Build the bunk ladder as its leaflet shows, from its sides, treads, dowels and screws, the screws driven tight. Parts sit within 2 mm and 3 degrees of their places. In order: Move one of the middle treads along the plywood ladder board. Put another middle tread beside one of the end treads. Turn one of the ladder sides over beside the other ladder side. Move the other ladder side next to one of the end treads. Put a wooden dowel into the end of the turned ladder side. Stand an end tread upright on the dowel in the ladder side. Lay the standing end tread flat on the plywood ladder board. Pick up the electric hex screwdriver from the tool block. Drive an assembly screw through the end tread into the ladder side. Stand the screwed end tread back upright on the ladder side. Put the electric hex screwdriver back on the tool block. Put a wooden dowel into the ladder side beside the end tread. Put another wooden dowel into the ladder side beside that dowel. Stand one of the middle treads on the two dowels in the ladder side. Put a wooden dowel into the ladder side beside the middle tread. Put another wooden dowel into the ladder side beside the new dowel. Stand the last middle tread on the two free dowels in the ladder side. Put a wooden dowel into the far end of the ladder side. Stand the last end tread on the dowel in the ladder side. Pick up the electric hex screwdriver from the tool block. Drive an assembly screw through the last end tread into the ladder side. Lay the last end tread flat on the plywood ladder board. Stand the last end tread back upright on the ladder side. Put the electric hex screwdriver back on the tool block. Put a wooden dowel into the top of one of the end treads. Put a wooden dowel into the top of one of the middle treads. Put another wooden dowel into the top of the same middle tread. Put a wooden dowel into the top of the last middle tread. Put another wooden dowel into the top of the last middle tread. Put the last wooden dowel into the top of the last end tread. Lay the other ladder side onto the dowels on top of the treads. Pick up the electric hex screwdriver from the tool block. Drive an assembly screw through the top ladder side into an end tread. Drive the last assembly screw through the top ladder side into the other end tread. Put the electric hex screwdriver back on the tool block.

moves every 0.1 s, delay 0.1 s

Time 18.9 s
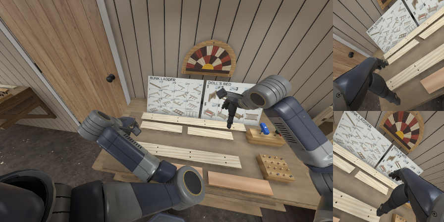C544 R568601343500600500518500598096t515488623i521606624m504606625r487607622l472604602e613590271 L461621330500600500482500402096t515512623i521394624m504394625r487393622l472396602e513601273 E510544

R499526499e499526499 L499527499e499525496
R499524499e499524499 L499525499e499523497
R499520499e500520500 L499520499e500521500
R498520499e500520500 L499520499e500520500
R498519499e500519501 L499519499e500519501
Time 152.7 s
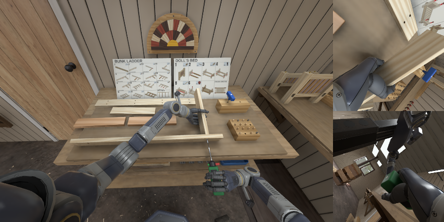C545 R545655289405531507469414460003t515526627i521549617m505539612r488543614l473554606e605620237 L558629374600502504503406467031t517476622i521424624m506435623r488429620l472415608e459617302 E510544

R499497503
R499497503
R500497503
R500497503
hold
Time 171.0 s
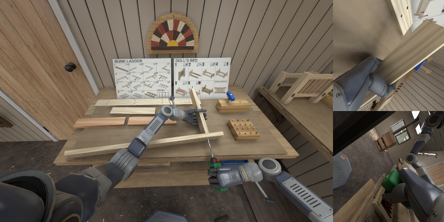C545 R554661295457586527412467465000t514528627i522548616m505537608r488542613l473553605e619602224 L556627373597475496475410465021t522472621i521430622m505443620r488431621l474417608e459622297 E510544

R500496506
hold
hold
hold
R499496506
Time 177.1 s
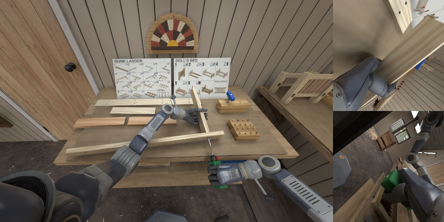C545 R554660297457586527412467466000t514527627i521548616m505537608r488542613l473553605e620602226 L557627373596475491473410466021t524472621i521430622m505443620r488431621l474417608e461619300 E510544

hold
R499496506
hold
hold
hold
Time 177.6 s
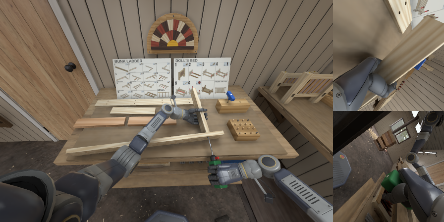C545 R554660297458586527412467466000t514527627i521548616m505537607r488542613l473553605e620602226 L557627373596475491473410466021t524472621i521430622m505443620r488431621l474416608e461619300 E510544

hold
hold
hold
hold
hold
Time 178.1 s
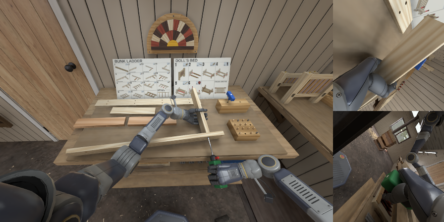C545 R554659297458587527412467466000t514527627i521548616m505537608r488542613l473553605e620602226 L557627373596475491474410466021t524472621i521430622m505443620r488431621l474417608e461619300 E510544

hold
hold
hold
hold
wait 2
R499495506
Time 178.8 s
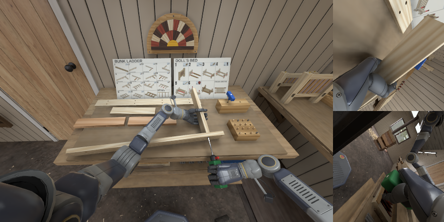C545 R554660297458587527412467466000t514527627i521548616m505537607r488542613l473553605e620602226 L557627373596475491473410466021t524472621i521430622m505443620r488431621l474416608e461619300 E510544

hold
hold
R500496505496499502500 L504501488
R500495506
L504501488
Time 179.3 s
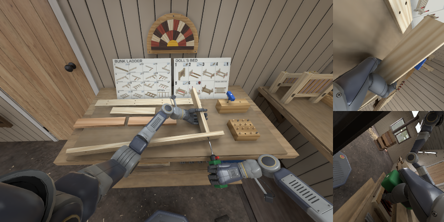C545 R554659298458587526412468466000t514527627i521548616m505537607r488542613l473553605e620602227 L557627373596475491473410466021t524472621i521430622m505443620r488431621l474416608e461619300 E510544

R499495506496499503500
hold
hold
R499496507
hold
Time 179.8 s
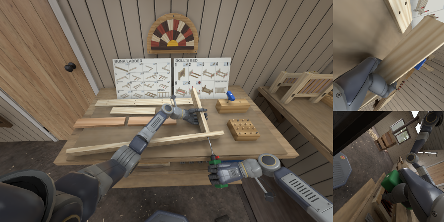C545 R554659298458587526412467466000t514527627i521548616m505537607r488542613l473553605e620602227 L557627373596475491474410466021t524472621i521430622m505443620r488432621l474417608e461619300 E510544

hold
hold
hold
hold
R499495507
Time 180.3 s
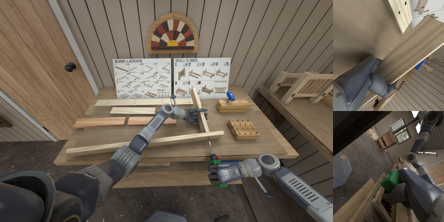C545 R554659298458587526412467466000t514527627i521548616m505537607r488542613l473553605e620602228 L557627373596475491474410466021t524472621i521430622m505443620r488432621l474416608e461619300 E510544

Re501498516
hold
hold
hold
hold
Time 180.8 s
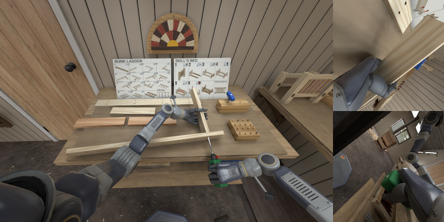C545 R554659298458587526412467466000t514527627i521548616m505537607r488542613l473553605e620601228 L557627373596475491473410466021t524472621i521430622m505443620r488432621l474416608e461619300 E510544

R498496506
hold
hold
hold
hold
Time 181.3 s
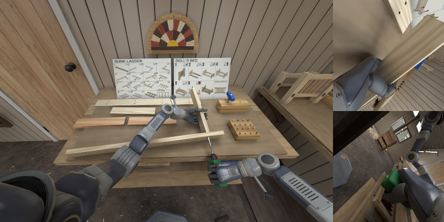C545 R554659299459588526411469467001t514527627i521548616m505537607r488541613l474552605e620601228 L557627373596475491473410466021t524472621i521430622m505443620r488432621l474416608e461619300 E510544

hold
hold
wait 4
R499496505497499503500 L504501488
R499496504497499502500 L503501489
R500497503498500500500 L502500491499501498500
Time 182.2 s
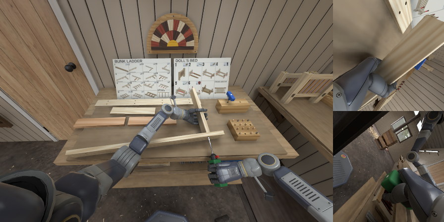C545 R554659298461588526411470467001t514527627i521548616m505537607r488541613l474552605e621600228 L557627373596475491473410466021t524472621i521430622m505443620r488432621l474416608e461620300 E510544

R501498503499501498500 L501499493499500499500
R501499502499501496500 L500499495
R502500501499501495500 L498499498500500499500
R502500499499501495500 L498499499
R502500495500502496500e504492499 L497498499500500499500
